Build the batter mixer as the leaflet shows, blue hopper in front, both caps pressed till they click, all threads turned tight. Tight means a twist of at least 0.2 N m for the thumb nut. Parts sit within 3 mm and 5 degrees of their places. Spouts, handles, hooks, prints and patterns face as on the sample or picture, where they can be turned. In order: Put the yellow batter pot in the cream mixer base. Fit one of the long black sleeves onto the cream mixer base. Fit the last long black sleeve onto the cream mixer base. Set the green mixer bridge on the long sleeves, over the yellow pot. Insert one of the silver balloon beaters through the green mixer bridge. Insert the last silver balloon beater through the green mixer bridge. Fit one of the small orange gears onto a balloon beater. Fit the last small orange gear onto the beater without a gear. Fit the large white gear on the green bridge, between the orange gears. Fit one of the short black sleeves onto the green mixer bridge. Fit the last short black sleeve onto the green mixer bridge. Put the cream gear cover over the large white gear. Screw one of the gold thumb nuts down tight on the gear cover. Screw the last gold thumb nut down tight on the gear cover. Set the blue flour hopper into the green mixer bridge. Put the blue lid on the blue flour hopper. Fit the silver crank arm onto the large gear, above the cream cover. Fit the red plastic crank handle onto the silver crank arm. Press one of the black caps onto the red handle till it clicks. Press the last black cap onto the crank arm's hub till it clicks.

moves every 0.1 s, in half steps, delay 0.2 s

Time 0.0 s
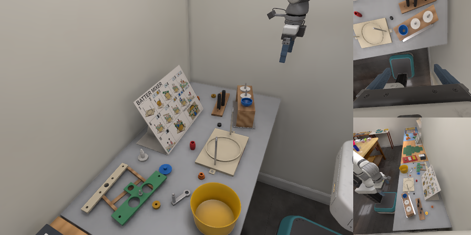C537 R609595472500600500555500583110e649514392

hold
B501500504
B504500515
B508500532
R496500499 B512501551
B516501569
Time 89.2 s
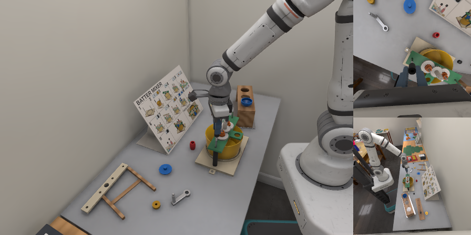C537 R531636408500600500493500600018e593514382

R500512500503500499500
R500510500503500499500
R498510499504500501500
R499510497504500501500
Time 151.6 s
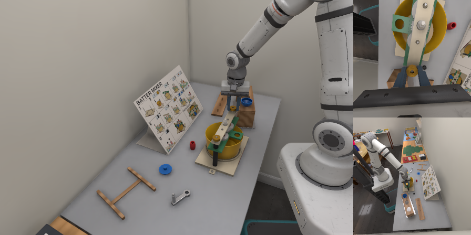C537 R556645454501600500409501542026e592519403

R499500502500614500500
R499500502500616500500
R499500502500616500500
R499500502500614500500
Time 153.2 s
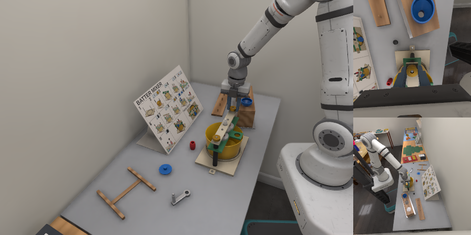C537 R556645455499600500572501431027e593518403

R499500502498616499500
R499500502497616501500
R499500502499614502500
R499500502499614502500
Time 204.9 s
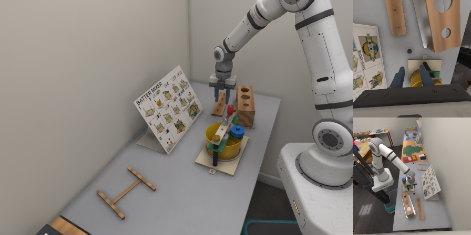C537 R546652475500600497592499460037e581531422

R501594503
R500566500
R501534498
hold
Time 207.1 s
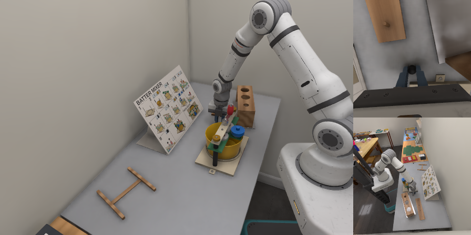C537 R546682477499600500591501459019e573545436

R502394490495496504500
R501384484493494503500
R503384475492494504500
R506384467492494504500
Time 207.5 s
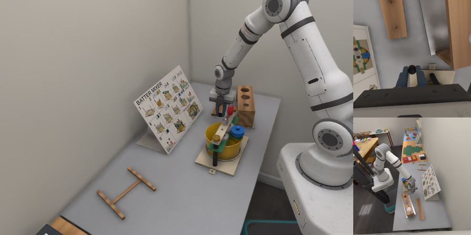C537 R547661475497600498592502462019e581533425

R510386458492494504500
R510392446492494504500
R512400438492494504500
R514412427492494504500
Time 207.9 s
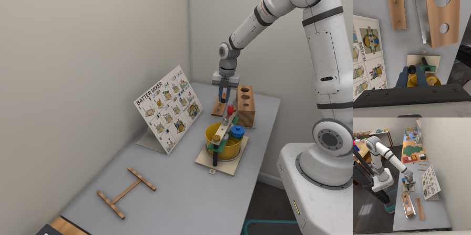C537 R548637466493599492594504466019e591521409

R517430419492496504500
R515468433493498503500
R510504454
R503520478497498501500
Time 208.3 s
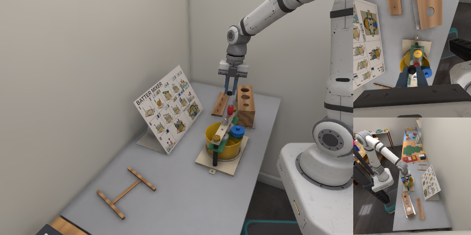C537 R552623449491599487595505468019e600514393

R501518491
R501510498
hold
hold
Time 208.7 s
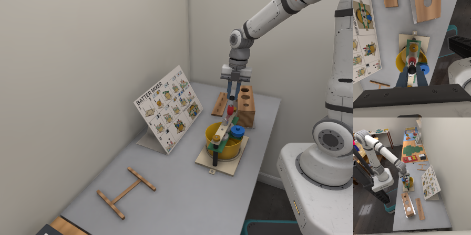C537 R552626447490599486595505469019e600514393

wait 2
R500504500501500498500
R498508499
R497510498
R498510499
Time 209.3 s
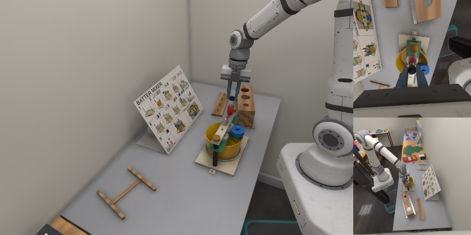C537 R552627447491599487595505469019e600514393

R500510500
R498512499
R498512499
R499512497
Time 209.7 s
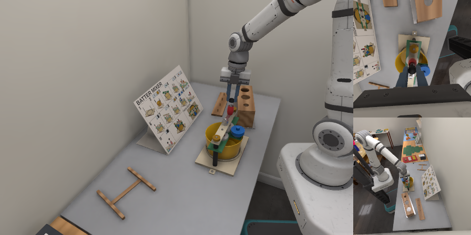C537 R552629447491599487595504469019e599515394

R499510497
R499510497
R498512499
R498512499499500497500
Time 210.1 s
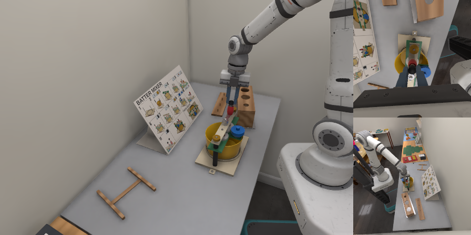C537 R551632446491599487595504469019e598515395

R500510500
hold
hold
R498516499
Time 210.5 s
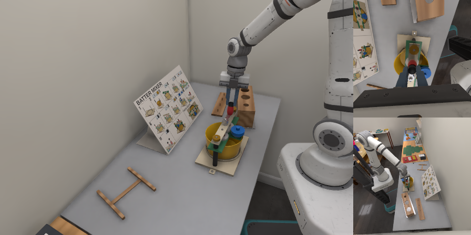C537 R551633446492599487595503469019e597516396

R498522496
R498522496
hold
hold
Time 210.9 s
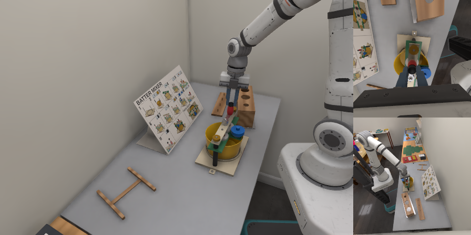C537 R551633446492599487595504469019e597516397

R498510499
R500502500500502500510
R500500500
hold
hold
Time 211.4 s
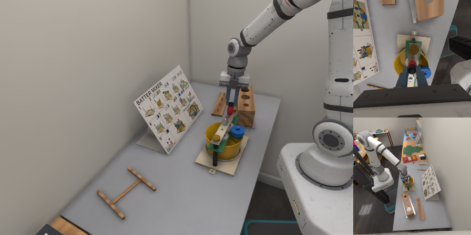C537 R551633446492599487595504468019e597516396

hold
hold
R501494498
R496472495
R485450483
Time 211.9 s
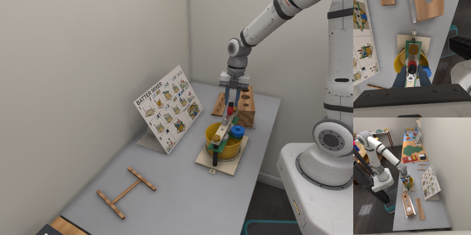C537 R551633446492599487595504468029e598515396

R461454451503500499500
R435474418
R420496401501500498500
R420510398501502498500
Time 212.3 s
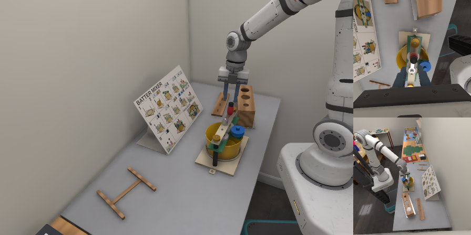C537 R546624439492599488595504468029e600513388

R420520398503502499500
R421524397503502499500
R418530397501504498500
R419532400501504498500
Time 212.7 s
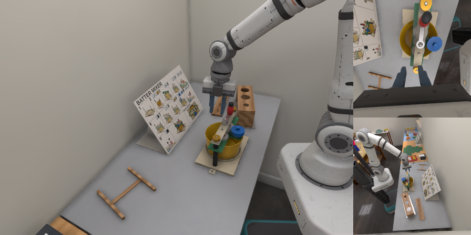C537 R527627415494599491594503467029e595514384

R420536398503502499500
R421538399503502499500
R421538399503502499500
R420542401501504498506
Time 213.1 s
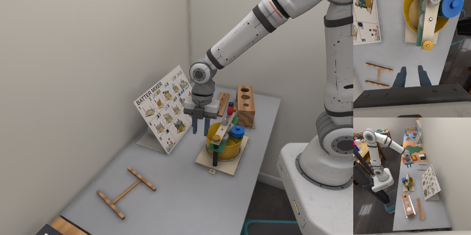C537 R512633396495600493594502466029e582517381

R421544399501504498500
R422546402503502499500
R422548402503502499500
R423550403503502499500
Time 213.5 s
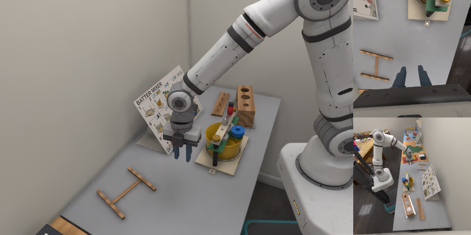C537 R495642375497600495593501463035e565524374

R423554403501502498500
R425556404501504498500
R426562407503504499500
R427566408503502499500
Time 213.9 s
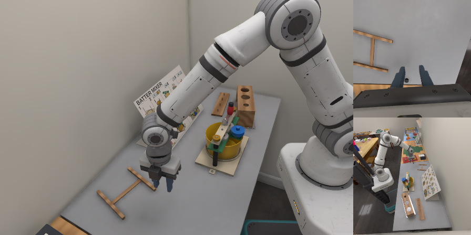C537 R479652354498600497592500462035e548536363

R431572413
R439578423500502500500
R456574448500502500500
R476564471
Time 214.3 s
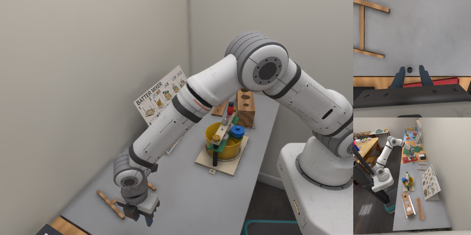C537 R463668333500600499592500460035e535554352

R491538492
R498514499
hold
hold
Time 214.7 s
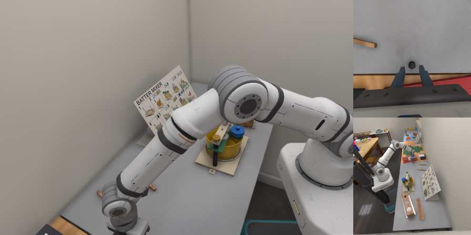C537 R459677330500600499592500460035e530562349

R499514502
R500528500
R500532500
R500526500502500501465
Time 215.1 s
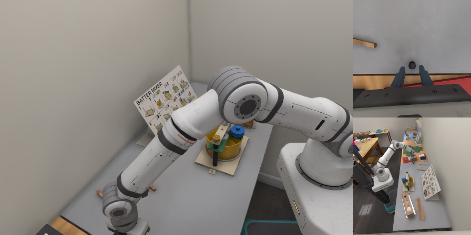C537 R459680330500600499592500460035e529564349

R500516500
R500506500500500500500
R500500500
hold
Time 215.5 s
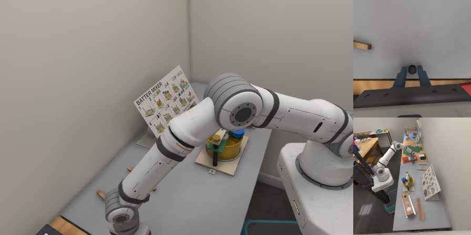C537 R459684330499600500592501460020e528566349

hold
hold
hold
R504472505
R511444515
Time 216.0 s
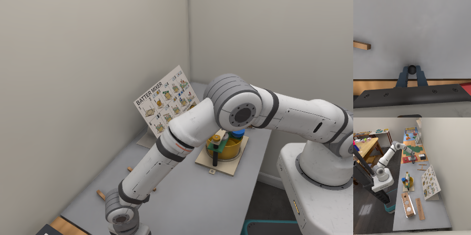C537 R459684330499600500592500460019e528566349

R531422539500498500500
R550418561
R563422578500498500500
R570428582501496498500
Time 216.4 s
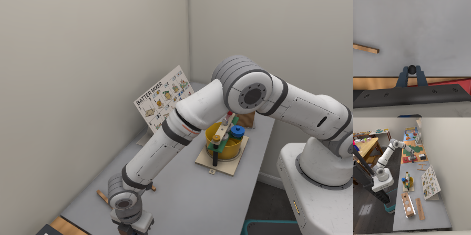C537 R465670337499600499592501461019e536552354

R573436587501496498500
R574440590501496498500
R576444591
R577446592501496498500
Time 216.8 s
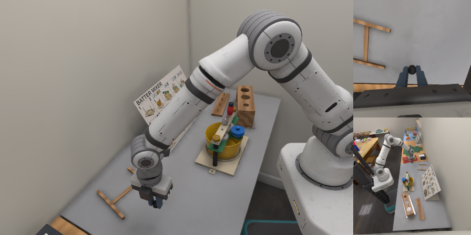C537 R480656355499600499593501463019e550535364

R576448594
R578450595500496500500
R578454595
R578456595501496498500
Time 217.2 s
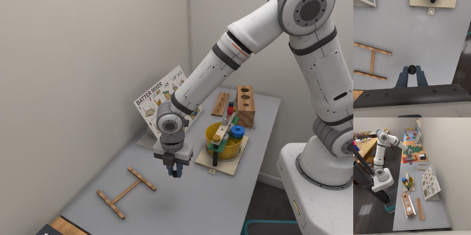C537 R497645375498600499594501465019e566524374

R579458596501496498500
R579462596501496498500
R581464597501496498500
R580466599501496498500
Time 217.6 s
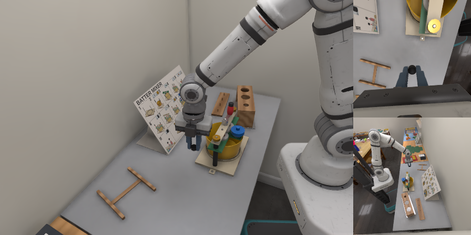C537 R514636395498600499595501468019e583517380

R581472600
R581478600501498498500
R580490599501496498500
R576502594
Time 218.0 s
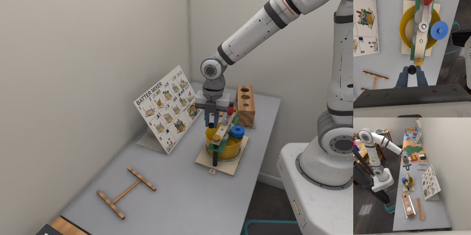C537 R533630418498600499595501470019e596514383

R556522570501498498500
R534538543
R514536519
R504522508
